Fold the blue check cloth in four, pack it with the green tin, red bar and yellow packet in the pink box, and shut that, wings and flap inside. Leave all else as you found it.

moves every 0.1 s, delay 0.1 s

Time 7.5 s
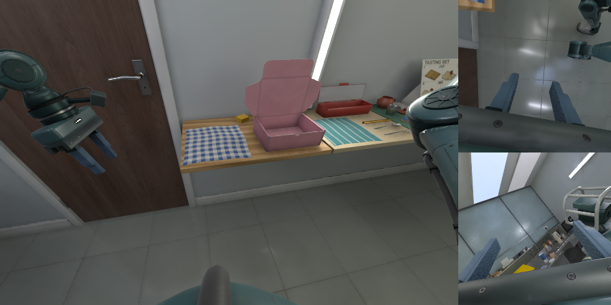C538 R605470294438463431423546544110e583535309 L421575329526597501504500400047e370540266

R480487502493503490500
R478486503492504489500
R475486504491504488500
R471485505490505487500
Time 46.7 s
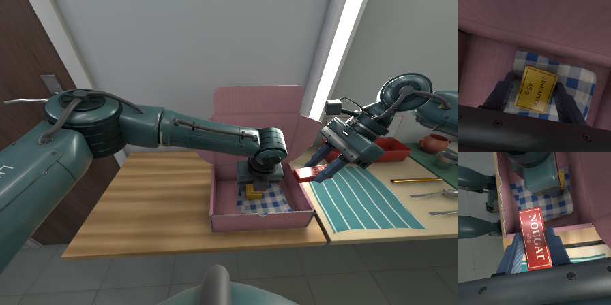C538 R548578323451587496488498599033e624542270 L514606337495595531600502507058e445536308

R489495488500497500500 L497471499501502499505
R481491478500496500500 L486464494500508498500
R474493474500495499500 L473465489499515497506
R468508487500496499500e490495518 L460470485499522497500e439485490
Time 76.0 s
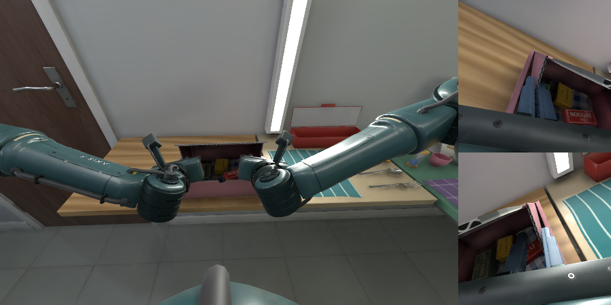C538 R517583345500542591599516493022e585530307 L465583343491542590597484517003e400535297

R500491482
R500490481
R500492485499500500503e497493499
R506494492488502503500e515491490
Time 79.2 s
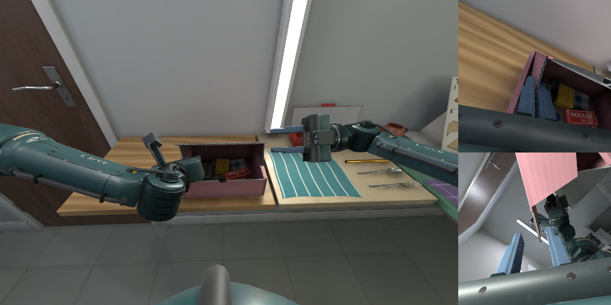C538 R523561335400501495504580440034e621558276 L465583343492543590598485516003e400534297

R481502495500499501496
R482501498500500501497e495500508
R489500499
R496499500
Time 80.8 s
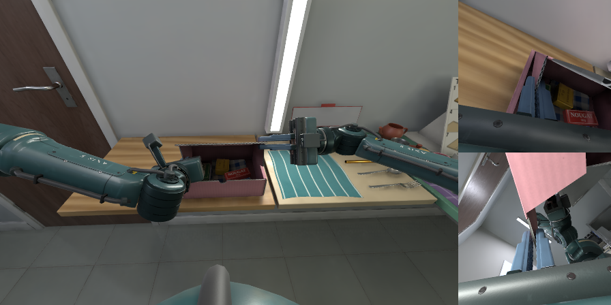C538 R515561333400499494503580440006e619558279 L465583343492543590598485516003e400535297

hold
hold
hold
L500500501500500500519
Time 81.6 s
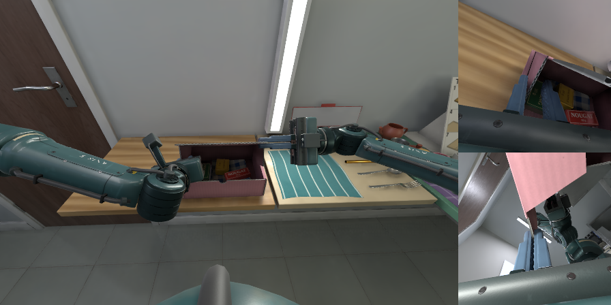C538 R515561333400499494503580440002e619558279 L465583343492543590598485516022e400535297

hold
L501500499
L501499497
L501496491
L501491483
L502490481
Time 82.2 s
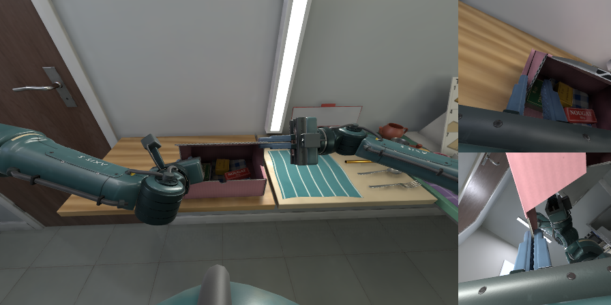C538 R515561333400499494503580440002e619558279 L466581339492543590598485516022e400534297

L501492484e503493500
L493496490498499500500
L478500496495497500500
L464500501492496500503
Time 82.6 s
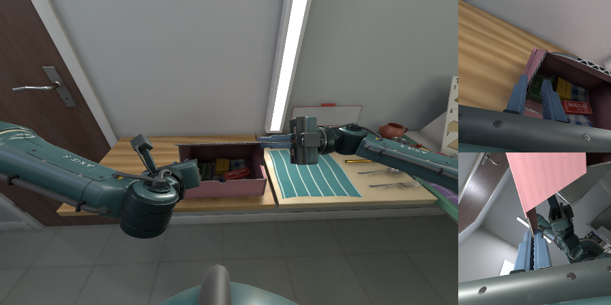C538 R515561333400499494503580440002e619558279 L462579334490546588597485518022e397532295

L456498504489496500500e457493463
R499502499504501499500 L458493507483499501507e460488457
R499504498512501499500 L467486511475504501500e469484459
R500507497520501500500 L479480514470508501505
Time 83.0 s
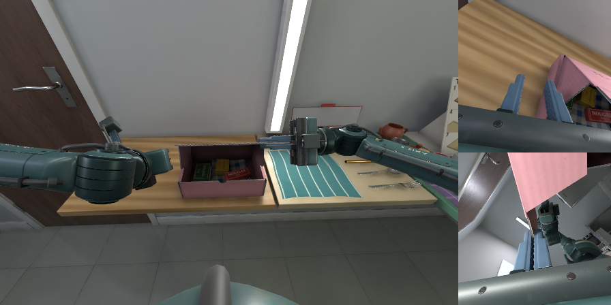C538 R515561333400500495503582443002e619558279 L447577336488562577597491523031e383529282

R500509497527501501500 L487477515469510500500
R500511497531501501500 L496479516470510499505
R500511498532500501500 L506483516473509499500
R500511499532500501500 L521491517480507500500
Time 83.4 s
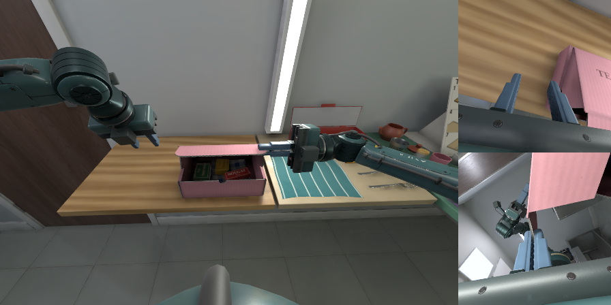C538 R515566331400500495501598480002e619562277 L442568343498589545599497512041e381523276

R500511499532500501500 L536500520488504500500
R500511500533500501500 L546507522493502501504e545493535
R500511502533500502500 L550511521495501501500e548496533
R500510503533500502500 L551512519496500500500e548501529
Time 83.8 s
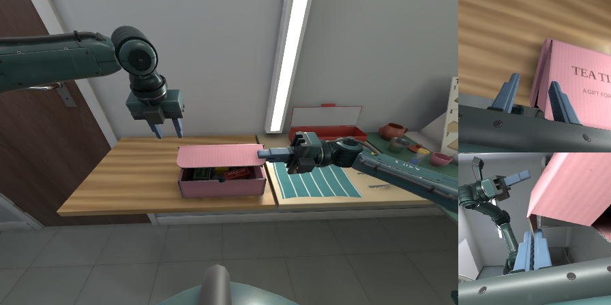C538 R515570331400500495499597526002e619566276 L458568352499596529600499506045e396519290

R500509504533500501500 L552513519496500500500e551505527
R500509505533500501500 L551512519496501500503e554507524
R500508506533500502500 L551512520496501500500e556510520
R500507506530500502500 L549513519496501500500e556513515
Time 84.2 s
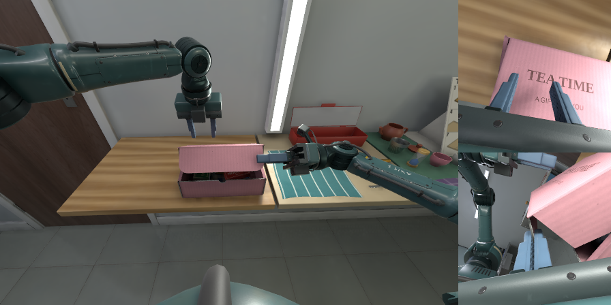C538 R515574333400500495497574567002e617571276 L480573360499598522600500506048e418521302

R500505506525500501500 L545514517496501500500e556515511
R500503503514500501500 L533516512
R500501500500500500500 L516520506
R500497496490500500513 L504518503500500500503
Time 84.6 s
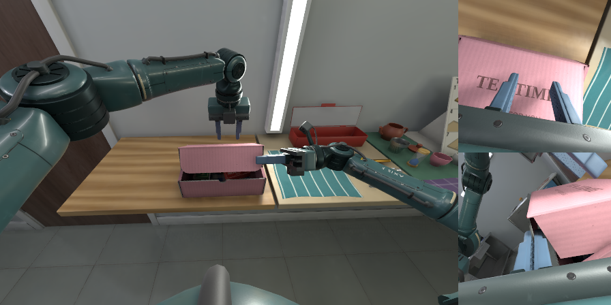C538 R515576335400500495496555584002e615575277 L497580366499599517600500505048e442528307

R501495494485500499500 L500509501
R503494493483500499519
R507493494484500499500 L499500500
R512492495489500499500e509487493
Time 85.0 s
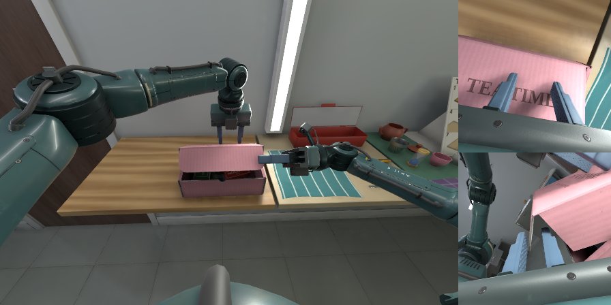C538 R516574332400500495497571571024e617572276 L497583367499599517600500505051e442530307

R519493497495500499500e510487490
R520492497e510488489
R516489496e508491490
R508488494507502500497
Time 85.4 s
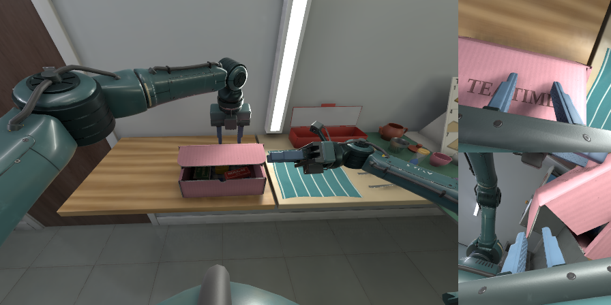C538 R523570331400501495498575566024e620567272 L497583367499599517600500505051e442529307

R503491494518507498500
R499493494526510497497
R497495493528511497500
R497495492529511497497
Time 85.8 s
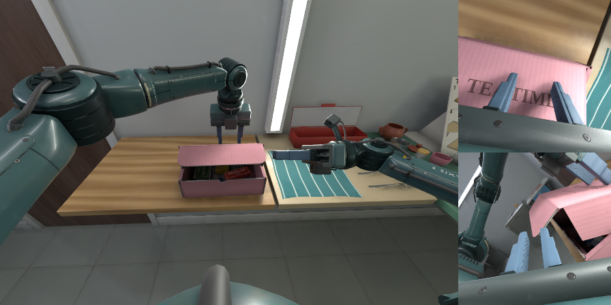C538 R524566328400504509510550586018e625563264 L497583367499599517600500505051e442529307

R498494492529510496500
R497493492528510496497
R497493492528510497500
R498495494522508498500
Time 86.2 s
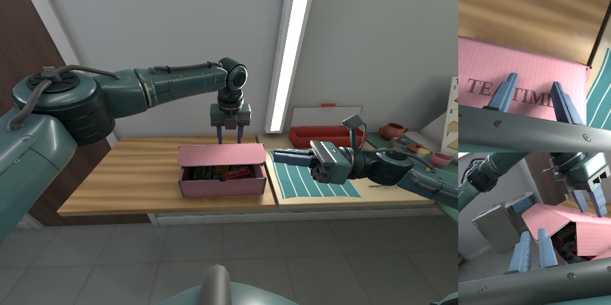C538 R523563324403502526526510596012e628560256 L497583367499599517600500505051e442529307

R499497498511504499500
hold
R500500500
R500500499500500500500
R500500500
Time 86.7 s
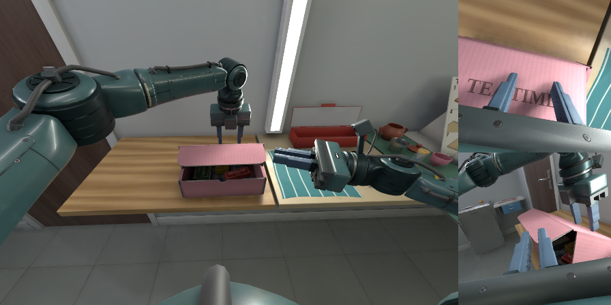C538 R522563324404500530530500596012e629560255 L497583367499599517600500505051e442529307

hold
R492500500
R477500498
R466504499
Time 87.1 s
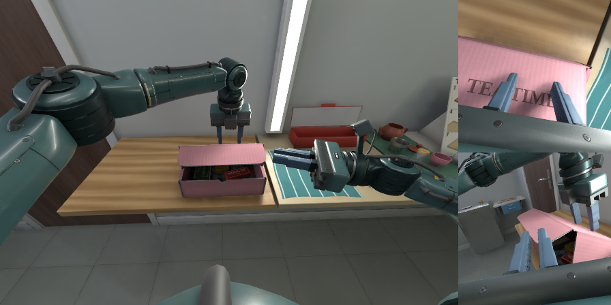C538 R521563324405500530530500595012e628560255 L497583367499599517600500505051e442529307

R463511500
R470520505
R483528514
R494529521
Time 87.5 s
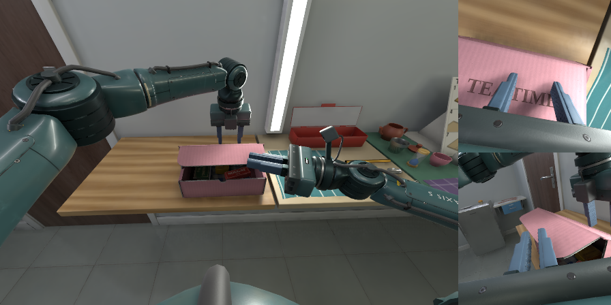C538 R507567324404500530530500596012e623568267 L497583367499599517600500505051e442529307

R499523525e488516511
R500512521e492507510
R500505513e496502506
R501501505
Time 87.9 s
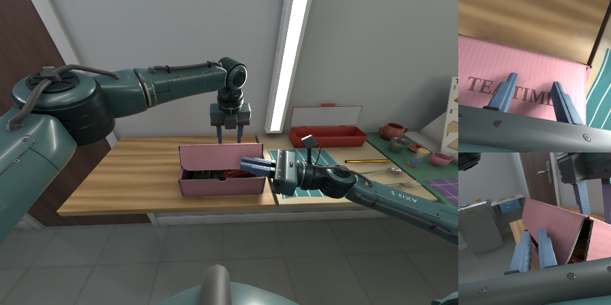C538 R505576332404500529529500596011e618575271 L497582367499598518600500505051e442529307

hold
hold
R500504502500502500500 L500503498
R499509502 L501505497
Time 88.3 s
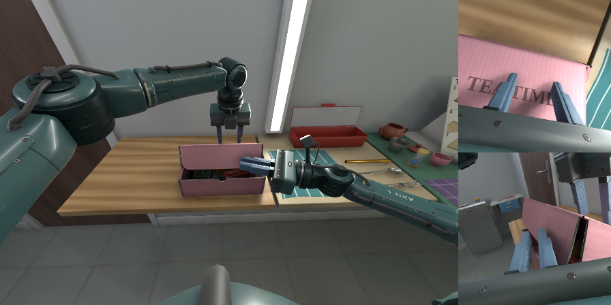C538 R505577333404500529529500596011e618576272 L497583367499598518600500505051e442529307

R499513502 L501507496
R500515501501501500500 L501508496
R500516500 L501509496
R500514500 L501510496
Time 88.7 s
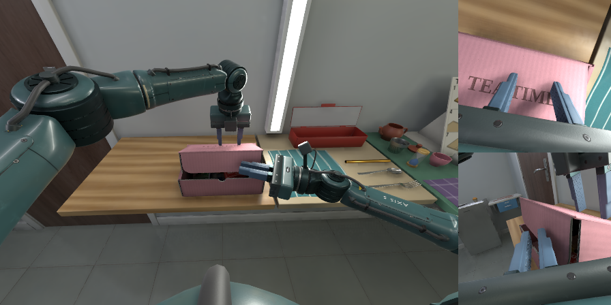C538 R505583333405500531531500595011e616581270 L497584366499598518600500505051e441530307

R500510500 L501510496
R500506499 L501509497
R500503497 L501510497
R501501494 L501511497
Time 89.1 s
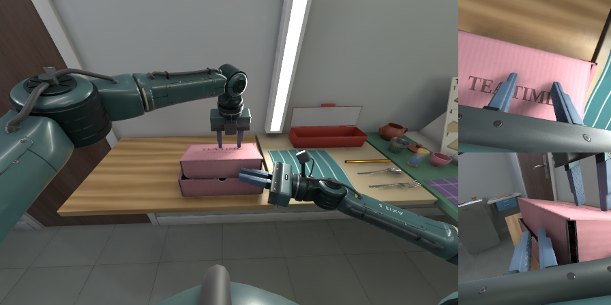C538 R505587332405500531531500595012e616583268 L497586365499598518600500505051e440531308

R504499490 L501512497
R509497488500500500512 L500513497
R517493489 L500509498
R525489492500500500528 L500508499
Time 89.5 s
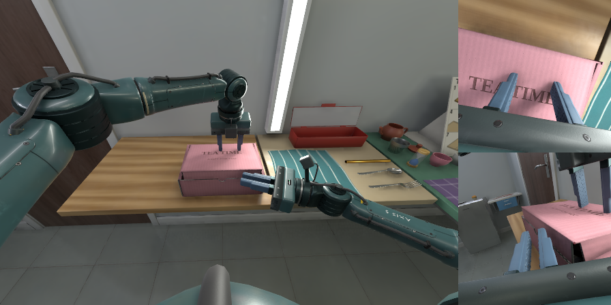C538 R506587328405500531531500595013e618582265 L497589364499598517600500505050e440532308

R532485493 L500508499
R537482493500500501527 L501507499
R538481493 L501507500
R538482494500500500521e517457478 L501508500
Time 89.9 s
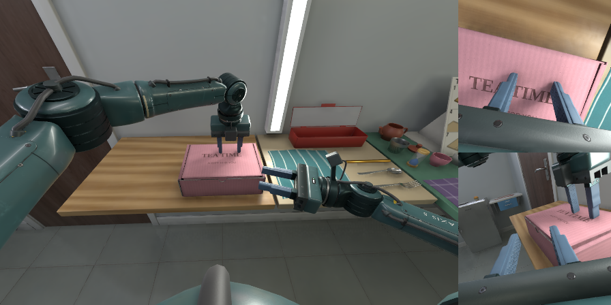C538 R519581325405500532532500595049e625574255 L497591364499598517600500505051e439533308

R534484494e514452483
R526486496 L500503500
R514492498 L500491500e500492498
R505497500 L498478498500500500505e498485497
